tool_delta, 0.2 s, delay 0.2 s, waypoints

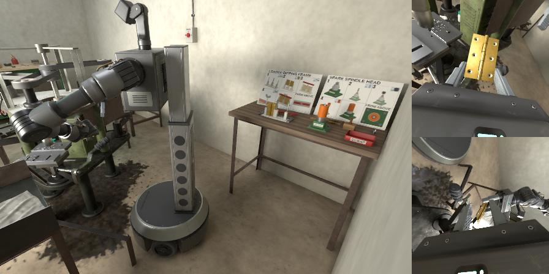R -670 464 1289, 20 69 -70, 48 -69 -55, 40. L -710 553 1134, -45 55 71, 82 -6 57, 62. Base. Camera 1330, 0 44 90, 100 0 0

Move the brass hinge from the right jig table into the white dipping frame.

R473518513483493528500 L507528470474515519495 B501500500
